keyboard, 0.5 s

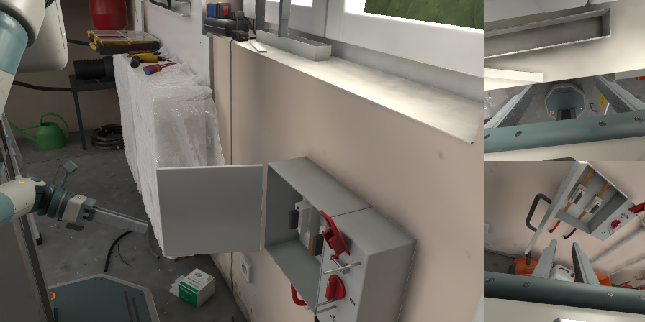R -232 549 780, 92 39 9, 26 -41 -87, 32. L 81 146 1144, 0 100 0, 39 0 -92, 128. Camera 1369, 0 43 90, 100 -1 0

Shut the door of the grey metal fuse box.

R> a16 r2 w68 i14 e10 j10
